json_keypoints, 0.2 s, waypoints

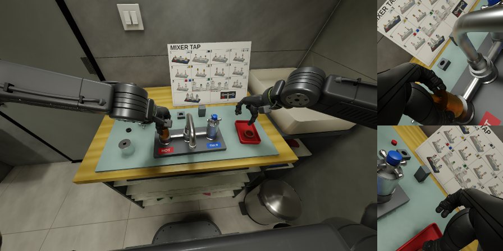R 450 -253 113, 0 0 -100, 96 29 0, 49, tips 12 8 105, 20 70 106, 6 70 105, -8 34 56, -18 33 50. L 436 49 103, -1 1 -100, -95 32 1, 34, tips 12 -15 104, 20 -61 105, 5 -62 106, -8 -34 48, -18 -34 43. Base. Head -6 48. Camera 131 -10 445, 67 -7 -74, -10 -99 0
{"right": {"points": [449.8, -252.7, 232.6, 416.7, -262.6, 112.6, 482.8, -242.5, 112.6], "thumb": [12.4, 8.2, 104.8], "index": [19.9, 70.2, 105.8], "middle": [5.6, 69.6, 105.1], "ring": [-8.4, 33.5, 55.5], "little": [-18.1, 32.6, 50.1]}, "left": {"points": [436.8, 48.4, 223.2, 410.2, 58.0, 103.5, 460.9, 40.6, 102.9], "thumb": [11.7, -15.2, 104.4], "index": [20.1, -60.9, 104.9], "middle": [5.2, -61.9, 105.6], "ring": [-7.8, -33.9, 47.9], "little": [-18.3, -33.9, 43.2]}, "base": [0.0, 0.0, 0.000], "head": [-0.100, 0.836]}

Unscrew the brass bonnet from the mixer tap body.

{"right": {"points": [450.0, -251.3, 232.7, 416.9, -261.6, 112.8, 482.9, -241.5, 112.6], "thumb": [12.7, 7.6, 104.8], "index": [19.9, 70.1, 105.8], "middle": [5.5, 69.8, 105.2], "ring": [-8.5, 33.6, 54.8], "little": [-17.8, 33.1, 49.8]}, "left": {"points": [436.0, 51.3, 222.7, 416.3, 76.0, 103.0, 453.5, 27.7, 102.4], "thumb": [12.7, -12.2, 104.4], "index": [20.0, -65.1, 105.0], "middle": [5.2, -66.1, 105.6], "ring": [-7.8, -32.9, 49.9], "little": [-17.3, -32.9, 45.2]}}
